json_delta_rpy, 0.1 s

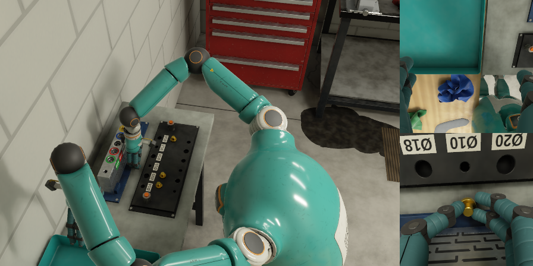R 528 -171 15, -1 3 -100, -6 100 3, 9, tips 0 -11 145, 12 19 147, -12 13 145. L 469 257 334, 0 0 -100, 0 -100 0, 126, tips 0 75 145, 12 -74 147, -12 -74 147. Base. Camera 42 757 1305, 17 -65 -74, -97 -24 -1

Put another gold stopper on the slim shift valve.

{"right": {"position": {"x": 0.7, "y": -0.9, "z": 17.7}, "grip": 0.00}}
